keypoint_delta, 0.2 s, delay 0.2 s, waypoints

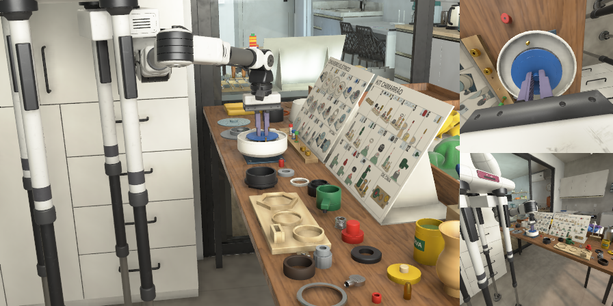R 88 445 1658, 1 100 0, -99 1 -13, 12. Base. Camera 527, -1 29 96, 100 3 0

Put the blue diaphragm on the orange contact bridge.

R501508500492500499504500501 B500500499
